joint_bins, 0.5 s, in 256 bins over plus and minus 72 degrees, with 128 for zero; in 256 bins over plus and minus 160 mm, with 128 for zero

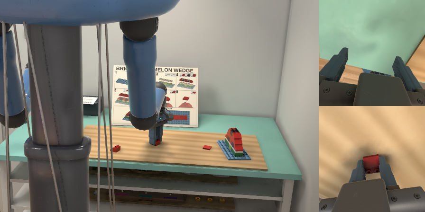R joints 11 14 83 0 -98 -58, 517 -301 28, 0 0 -100, 73 -68 0, 31. L joints -3 14 99 0 -113 3, 508 194 112, 0 0 -100, 0 -100 0, 94. Torso joints 725. Base. Camera -1262 -209 767, 95 -5 -31, -5 -100 4

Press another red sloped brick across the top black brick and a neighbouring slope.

133 129 133 128 123 128 1 128 128 128 128 128 128 255 128 128 128 128
